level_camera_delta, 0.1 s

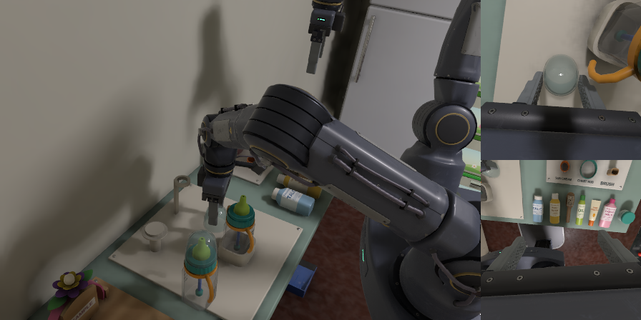R 207 316 918, 0 100 0, 28 0 96, 110. L 0 634 715, 1 100 0, -18 0 -98, 53. Camera 676, 5 56 83, 100 -9 0

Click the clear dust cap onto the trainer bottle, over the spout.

R500500500500500500500 L500500500500500500495
